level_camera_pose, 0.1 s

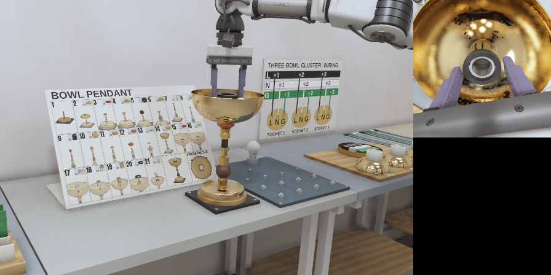R 60 137 1076, 1 100 0, -99 1 -13, 59. Base. Camera 425, 1 23 97, 100 -4 0
R515534519501600500401501487059 B500500500

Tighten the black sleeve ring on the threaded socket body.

R515534519501600500418501443059
